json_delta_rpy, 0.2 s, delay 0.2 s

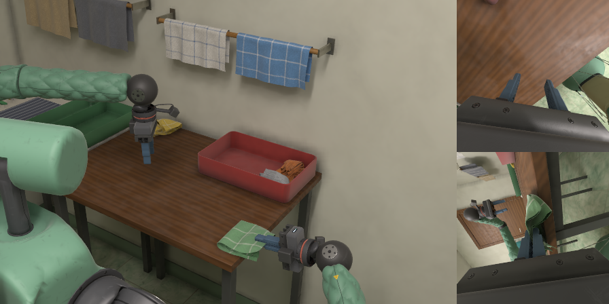R 612 -177 30, -1 98 -18, 0 -18 -98, 3. L 645 235 141, 3 -2 -100, -85 -53 -1, 50. Camera -357 -710 903, 73 48 -48, 56 -83 2

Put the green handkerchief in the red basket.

{"right": {"position": {"x": 1.3, "y": 9.7, "z": 14.9}, "rotation": {"roll": -5.7, "pitch": -0.2, "yaw": 0.3}}, "left": {"position": {"x": 4.6, "y": 26.9, "z": 3.6}, "rotation": {"roll": -0.9, "pitch": -0.9, "yaw": 4.1}}}
